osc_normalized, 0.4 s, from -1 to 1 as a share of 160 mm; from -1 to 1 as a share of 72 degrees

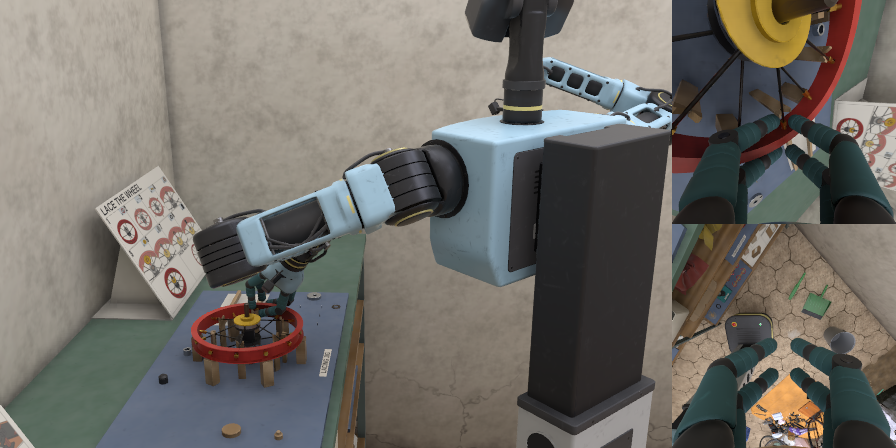R 332 -341 333, 0 0 -100, 1 -100 0, 13, tips 19 -14 131, 19 15 131, -19 15 131, -19 -14 131. L 503 237 91, 55 22 -80, 67 46 58, 8, tips 19 12 130, 19 -12 131, -19 -9 130, -19 9 130. Base. Camera -688 904 683, 77 -56 -30, -59 -81 -2

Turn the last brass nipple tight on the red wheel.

[0.000, 0.000, 0.000, 0.000, 0.000, 0.000, 0.77, 0.000, 0.000, 0.000, 0.000, 0.000, 0.000, 0.000, 0.000, 0.000, 0.000, 0.000, 0.000, 0.037, 0.032, 0.006, -0.246, 0.200, 0.099, 0.87, 0.000, -0.003, 0.006, 0.000, 0.002, 0.006, 0.000, -0.004, 0.006, 0.000, 0.005, 0.006, 0.000, 0.000, 0.000]
